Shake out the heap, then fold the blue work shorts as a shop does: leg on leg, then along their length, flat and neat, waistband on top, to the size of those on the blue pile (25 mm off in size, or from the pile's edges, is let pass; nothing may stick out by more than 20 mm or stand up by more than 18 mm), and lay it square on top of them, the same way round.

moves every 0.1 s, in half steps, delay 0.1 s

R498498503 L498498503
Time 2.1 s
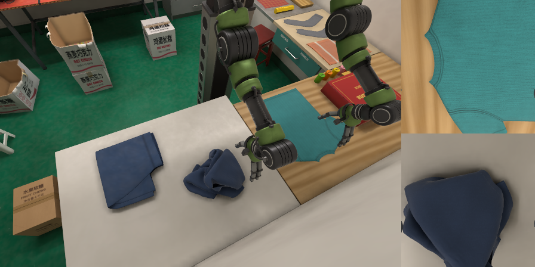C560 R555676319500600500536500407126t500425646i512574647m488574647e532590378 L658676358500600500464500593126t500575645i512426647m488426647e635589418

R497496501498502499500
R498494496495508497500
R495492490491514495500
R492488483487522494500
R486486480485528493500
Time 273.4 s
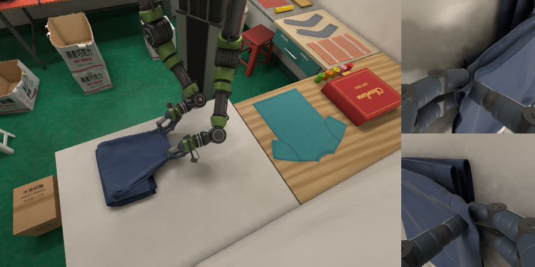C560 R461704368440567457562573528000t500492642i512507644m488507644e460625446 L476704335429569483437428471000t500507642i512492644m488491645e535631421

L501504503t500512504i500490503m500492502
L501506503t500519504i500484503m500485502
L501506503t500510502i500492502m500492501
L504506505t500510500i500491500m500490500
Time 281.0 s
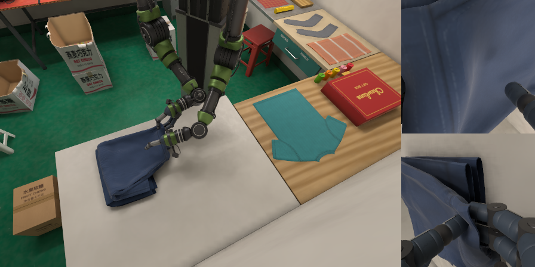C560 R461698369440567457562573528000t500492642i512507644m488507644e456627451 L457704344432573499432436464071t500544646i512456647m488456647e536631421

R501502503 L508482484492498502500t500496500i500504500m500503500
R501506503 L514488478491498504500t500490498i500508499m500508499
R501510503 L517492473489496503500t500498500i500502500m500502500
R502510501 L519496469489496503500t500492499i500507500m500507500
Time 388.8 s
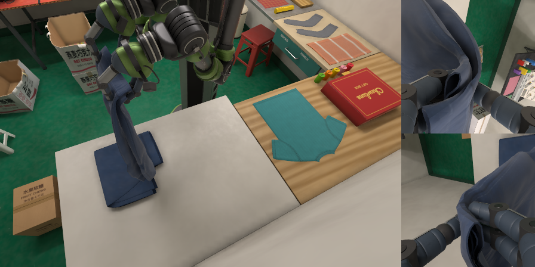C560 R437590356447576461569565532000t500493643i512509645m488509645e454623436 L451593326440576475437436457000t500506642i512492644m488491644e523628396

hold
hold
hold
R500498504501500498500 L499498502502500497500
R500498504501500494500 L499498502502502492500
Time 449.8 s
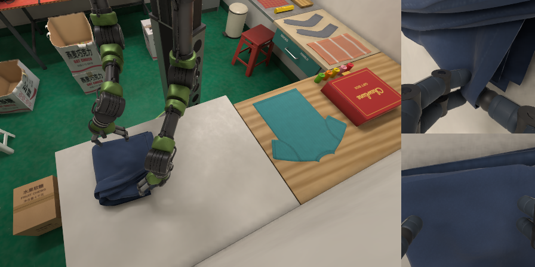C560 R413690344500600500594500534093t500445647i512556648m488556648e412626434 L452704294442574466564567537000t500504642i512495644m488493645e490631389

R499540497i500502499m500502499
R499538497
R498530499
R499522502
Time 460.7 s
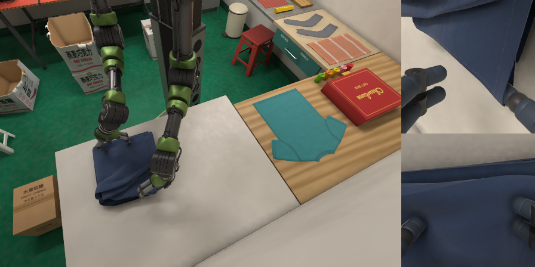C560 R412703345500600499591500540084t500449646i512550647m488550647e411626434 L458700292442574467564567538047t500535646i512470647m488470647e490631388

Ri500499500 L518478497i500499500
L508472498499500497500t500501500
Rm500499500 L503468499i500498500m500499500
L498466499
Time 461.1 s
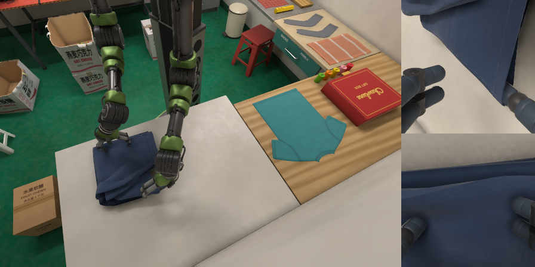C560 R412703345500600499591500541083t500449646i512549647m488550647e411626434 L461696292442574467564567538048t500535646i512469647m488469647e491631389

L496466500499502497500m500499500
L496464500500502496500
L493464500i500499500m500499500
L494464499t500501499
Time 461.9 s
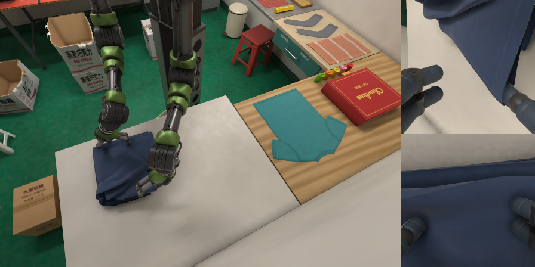C560 R412703345500600499591500541083t500449646i512549647m488550647e411626434 L459686292444576468566565539050t500535645i512468647m488468647e490631389

Rm500499500 L481470500500502496500
L479470499
L479472499t500499501
L478472501501500498500
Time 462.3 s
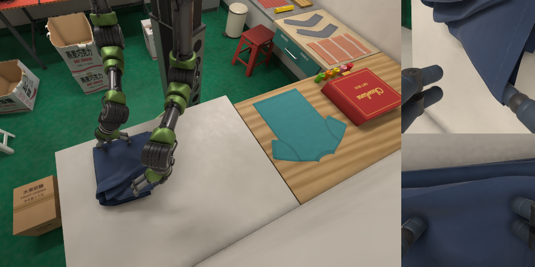C560 R412703345500600499591500541083t500449646i512549647m488550647e411626434 L456682292445577468567563539050t500535645i512467647m488468647e490631387

L478472501t500498501
L480472502501500498500t500498500
L481476500
L486480501499500497500
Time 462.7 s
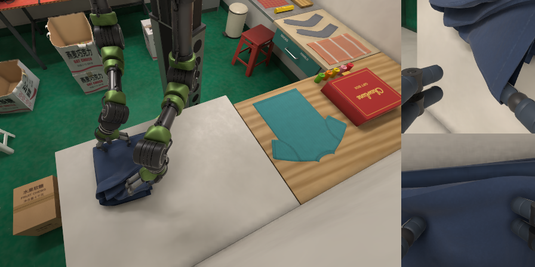C560 R412703345500600500591500541083t500449646i512549647m488549647e411626434 L452678292446578469567562539050t500535646i512467647m488468647e489631386

L488484500t500498500
L492488502t500498500
Lt500498499
hold
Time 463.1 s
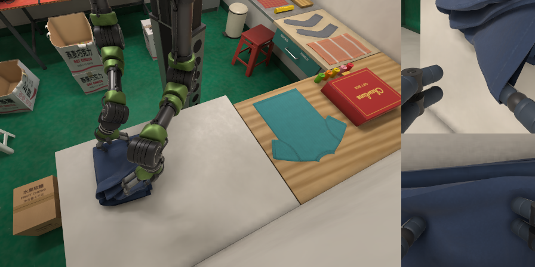C560 R412703345500600500591500541083t500449646i512549647m488549647e411626434 L450676291447579469568562539049t500534646i512467647m488468647e489631385

hold
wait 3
R500494504
R499484506i500501500m500501500 Lt500499500
R499468506500498500500t500493500i500507500m500507500 Lt500499500
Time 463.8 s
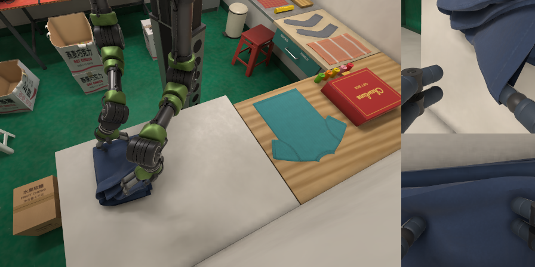C560 R412702345500600500591500541083t500449646i512549647m488549647e411626435 L450675291447579469568562539048t500533645i512467647m488468647e489631385

R497456505t500496500i500505500m500504500 Lt500501500
R500444504t500490500i500511500m500511500
R499436506t500496500i500504500m500504500
R500434507t500492500i500508500m500509500
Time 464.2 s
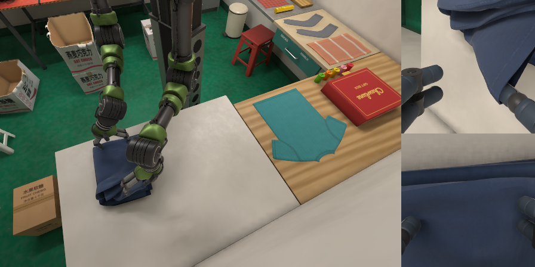C560 R412694345500600499591500541100t500441646i512558647m488558647e411627437 L450675291447579469568562539049t500534645i512467647m488468647e489631385

R499432509t500496500i500504500m500504500
R499434509t500493500i500507500m500507500
R499432509
R499432509t500495500i500505500m500505500 Lt500499501
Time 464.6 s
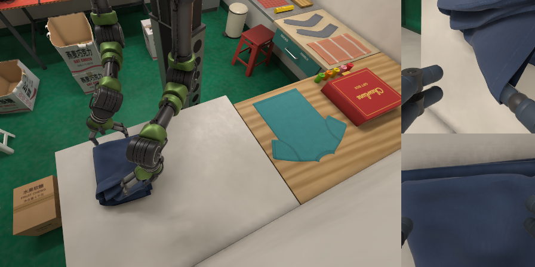C560 R412683347500600499591500541114t500434646i512565647m488565647e411628439 L450675291447579469568562539049t500534645i512467647m488468647e489631385

R499432509t500496500i500505500m500504500
R498434511t500497500m500504500
R498434511t500496500i500504500m500504500 Lt500499500
R498434511
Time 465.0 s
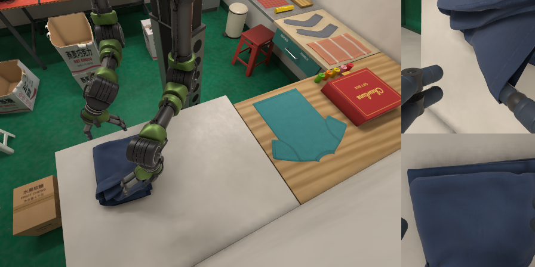C560 R412672348500600499591500541124t500429646i512570647m488570647e410628439 L450675291447579469568562539049t500534646i512467647m488468647e489631385

R499434509t500496500i500503500m500503500
R499436509 Lt500499499
R500442507t500498500i500502500m500502500
R500452507
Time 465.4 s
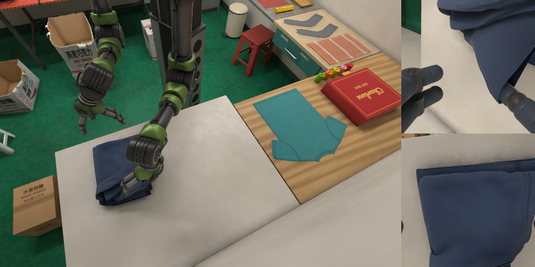C560 R412661349500600499591500541126t500425646i512573647m488573647e411627438 L450675291447579469568562539048t500534646i512467647m488468647e489631385

R499464506
R500478504
hold
hold
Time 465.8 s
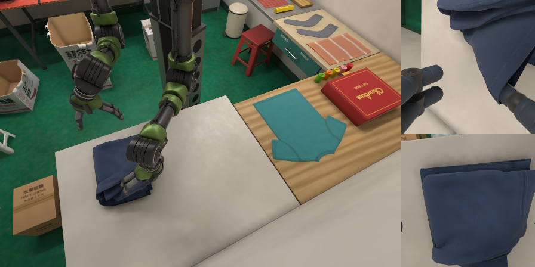C560 R412656349500600500591500541126t500425646i512574647m488574647e411627437 L450675291447579469568562539048t500533645i512467647m488468647e489631385

hold
L501500503
L502504504
L504508505
L505512508t500501500
L505516508
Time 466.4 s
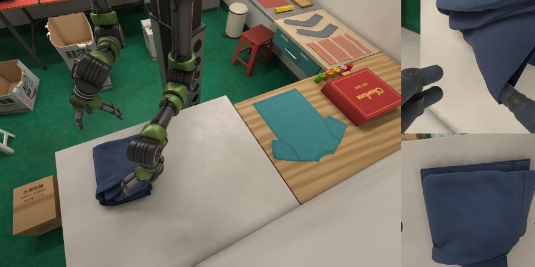C560 R412656349500600500591500541126t500425646i512574647m488574647e411627437 L451677291447579469568562539048t500533645i512467647m488468647e489631386

L505518508
L505518508
L506518509
L506520509t500499500
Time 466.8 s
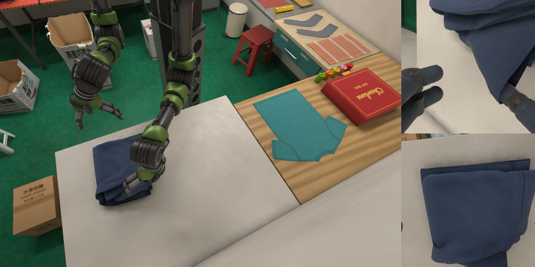C560 R412656349500600500591500541126t500425646i512574647m488574647e411627437 L451680292447578469568562539049t500534645i512467647m488468647e489631387

L506520509
L505520508501500498500
L503520507
L501520505
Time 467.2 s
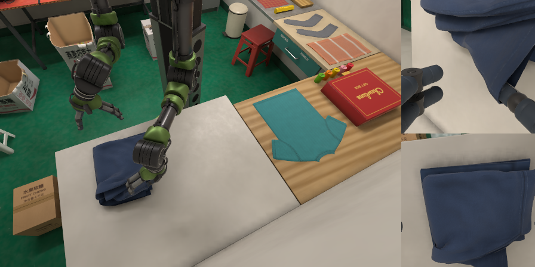C560 R412656349500600500591500541126t500425646i512574647m488574647e411627437 L452683293447579469568562540049t500534645i512467647m488468647e490631388

L501520505501500498500
L501520505
L501520505502500497500
L502520504
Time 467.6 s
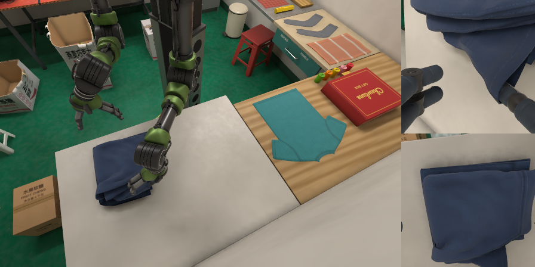C560 R412656349500600500591500541126t500425646i512574647m488574647e411627437 L453687294448580470569561540049t500534645i512467647m488468647e490631388

L502518504
L501520505501500498500
L501520505
L501520505
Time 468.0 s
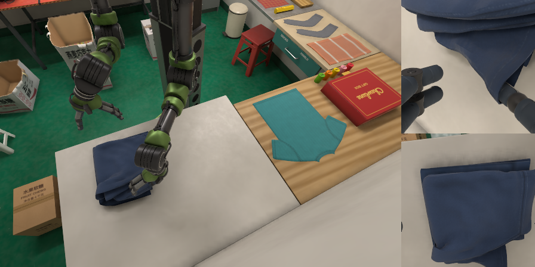C560 R412656349500600500591500541126t500425646i512574647m488574647e411627437 L453691294448580470569559541049t500534645i512467647m488468647e490631388

L500520504
L497520505
L497520505
L497520505
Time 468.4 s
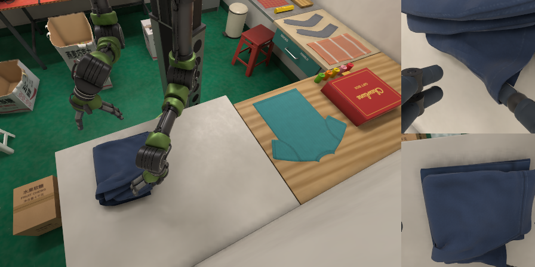C560 R412656349500600500591500541126t500425646i512574647m488574647e411627437 L453695295449581471570559541049t500534645i512467647m488468647e490631388

L498518503
L498514503
L499510502
hold
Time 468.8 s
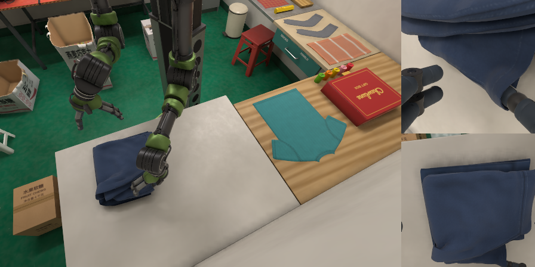C560 R412656349500600500591500541126t500425646i512574647m488574647e411627437 L452698295449581471570559541049t500534645i512467647m488468647e489631387

hold
hold
L499498506
L498498508
L497498512
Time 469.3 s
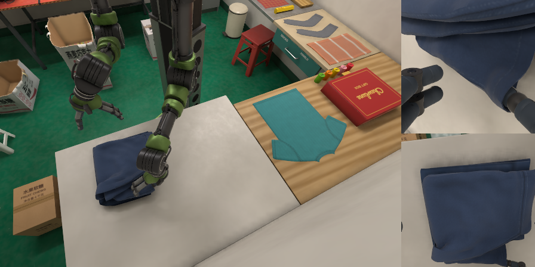C560 R412656349500600500591500541126t500425646i512574647m488574647e411627437 L452698295449581470570559541049t500534645i512467647m488468647e490631388

L496496514
L497496517499500497500
L497496517
L501498517502500497500
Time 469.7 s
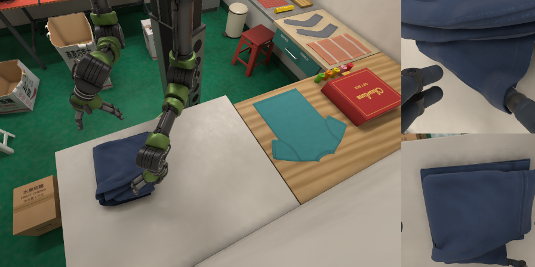C560 R412656349500600500591500541126t500425646i512574647m488574647e411627437 L452698297449581470570559541049t500534645i512467647m488468647e490631389

L504498516503500495500
L510498515503500495500
L510498515504500493500
L511500513504500493500
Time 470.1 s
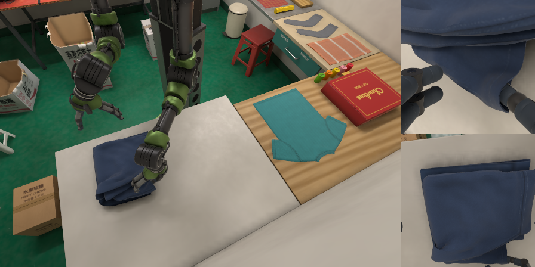C560 R412656349500600500591500541126t500425646i512574647m488574647e411627437 L453698299451583472571556542049t500534645i512467647m488468647e490631391

L511498513504500493500
L512498512503500495500
L512498512503500495500
L513498510501500494500
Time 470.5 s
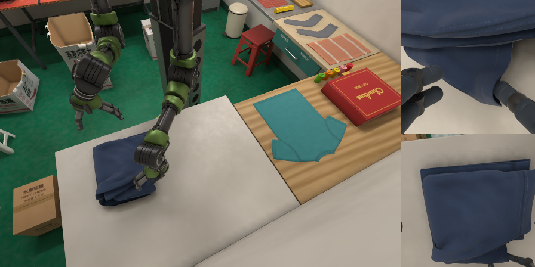C560 R412656349500600500591500541126t500425646i512574647m488574647e411627437 L455698301454585474573553543049t500534645i512467647m488468647e490631391

L513496510502500492500
L513496510504500493500
L511496509503500495500
L508498507502500497500
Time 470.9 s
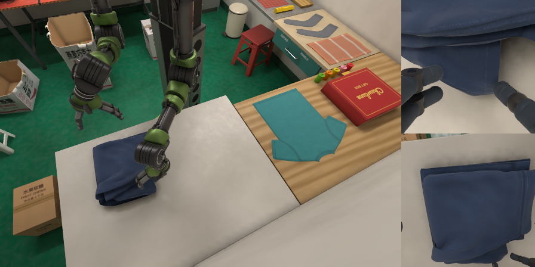C560 R412656349500600500591500541126t500425646i512574647m488574647e411627437 L457698303458587475575549544049t500534645i512467647m488468647e490631391

L506498506502500497500
hold
L502498504
hold
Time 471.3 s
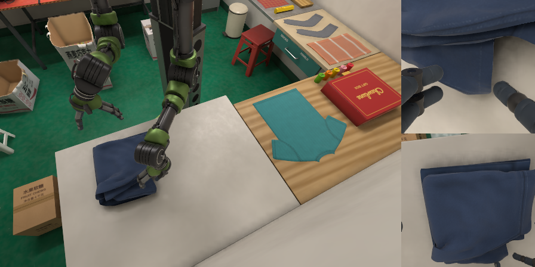C560 R412656349500600500591500541126t500425646i512574647m488574647e411627437 L458698303459588477576547545049t500534645i512467647m488468647e490631391

hold
L501490503499496502500t500501500i500499500m500498500
L502478504501490503500t500502500i500498500m500497500
L505464503501480505500
L505454503505474508500t500503500i500497500m500497500
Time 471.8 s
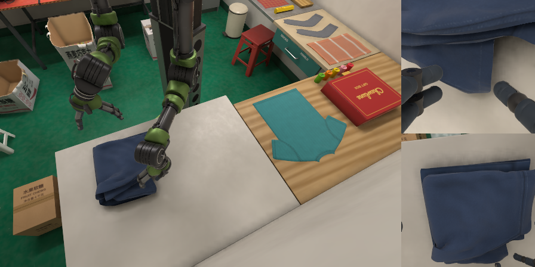C560 R412656349500600500591500541126t500425646i512574647m488574647e411627437 L458696303459588475574548547051t500535645i512467647m488466647e491631392

L504452500505468510500
L503454499507464511500t500502500m500498500
L499468495510462511500i500498500
L492480493511460509500t500502500i500498500m500498500
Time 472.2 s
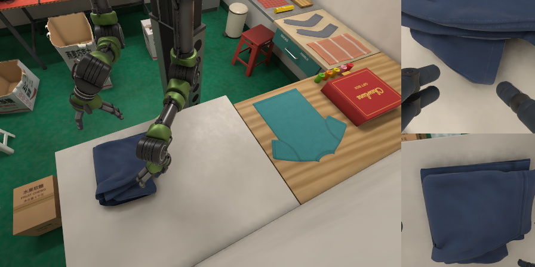C560 R412656349500600500591500541126t500425646i512574647m488574647e411627437 L459689303459586470561550561055t500537645i512464647m488464647e491631393

L488488488514460508500
L488492488514460508500t500502500i500498500m500498500
L488492488514462508500
L488494488513462510500t500502500i500498500m500498500
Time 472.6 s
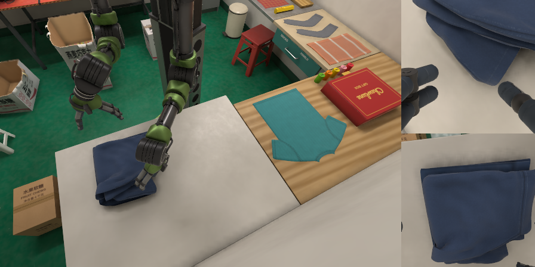C560 R412656349500600500591500541126t500425646i512574647m488574647e411627437 L457687301462587468542547577059t500539645i512463647m488462647e490631389

L488494488513462510500
L488492488513462510500t500502500i500498500m500498500
L488492488514462508500
L487494490514460508500t500502500i500498500m500498500
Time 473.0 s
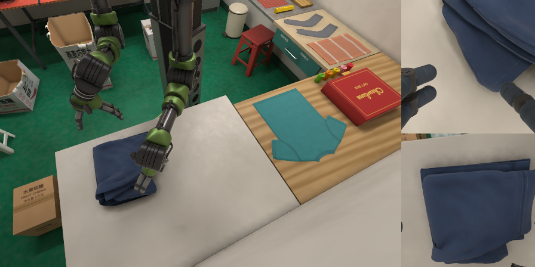C560 R412656349500600500591500541126t500425646i512574647m488574647e411627437 L456686298465587466521543588062t500540645i512461647m488461647e489631386

L488494488514460508500
L487494487513460510500t500502500i500498500m500498500
L488492488513462510500
L487494490513462510500t500502500i500498500m500498500
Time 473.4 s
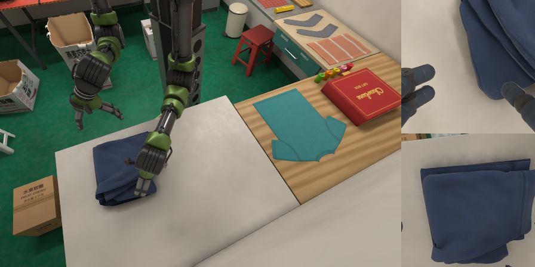C560 R412656349500600500591500541126t500425646i512574647m488574647e411627437 L454685296469588465498536593066t500542645i512459647m488459647e489630383

L488492488514462508500
L487492487514462508500i500498500m500498500
L487492487512462507500t500501500
L487494487513460506500t500501500i500498500m500498500
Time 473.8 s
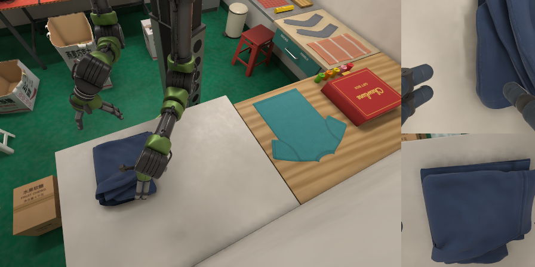C560 R412656349500600500591500541126t500425646i512574647m488574647e411627437 L452684293472590466475528593069t500544645i512458647m488458647e488630381

L484492488514460504500
L482492487513460501500t500502500
L481490486514462499500i500499500m500499500
L481492486514462499500t500502500i500498500m500498500
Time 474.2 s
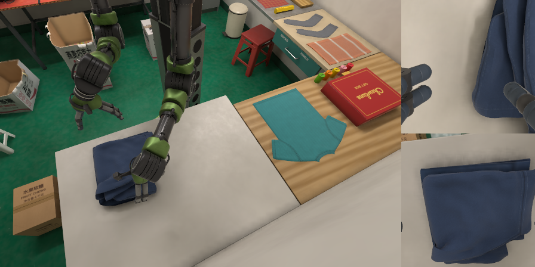C560 R412656349500600500591500541126t500425646i512574647m488574647e411627437 L449683291478592467454520586071t500545645i512456647m488456647e488630378

L482492484515462498500
L482492484515460498500
L482490484515460498500t500501500
L482492487514460499500i500499500m500499500
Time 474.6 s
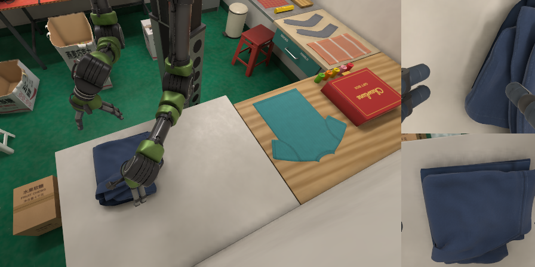C560 R412656349500600500591500541126t500425646i512574647m488574647e411627437 L446682288486595472435513575074t500546645i512455647m488455647e486629374

L481492486514462499500t500501500
L481492486514462499500t500502500i500498500m500498500
L482492484515462498500
L482490484515462498500i500498500
